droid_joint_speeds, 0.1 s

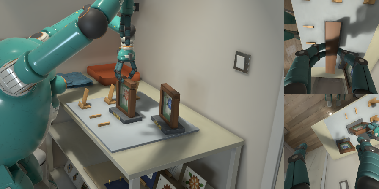R joints 141 49 -71 75 122 -116 -23, 434 -71 1263, 0 0 -100, 0 100 0, 126, tips 0 -75 146, 12 74 147, -12 74 147. L joints 125 72 -95 108 -67 81 82, 458 192 1008, -2 -2 -100, 92 40 -3, 24, tips 0 20 145, 12 -21 146, -12 -21 146. Torso joints 439. Base. Camera 323 -1408 1547, 13 92 -36, 99 -12 4

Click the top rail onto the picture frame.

[0.00, 0.00, 0.00, 0.00, 0.00, 0.00, 0.00, 0.00, 0.000, 0.000, 0.000, 0.000, 0.000, 0.000, 0.000, 0.000, 0.000, -0.02, 0.02, 0.00, 0.05, -0.02, -0.02, 0.03, 0.93, 0.000, 0.000, 0.000, 0.000, 0.000, 0.000, 0.000, 0.000, 0.000, 0.000, 0.000, 0.000, 0.00]
